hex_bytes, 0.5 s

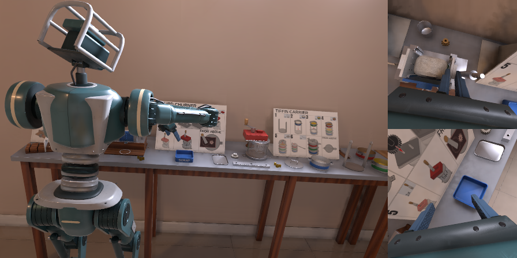R -73 565 1373, 41 85 33, 64 -1 -77, 88. L -291 571 1447, -1 88 48, 100 0 3, 13. Base. Camera 690, 3 35 94, 100 -8 0

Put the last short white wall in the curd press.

80080080080080080033E7D87FD82D800800800EE6800800800
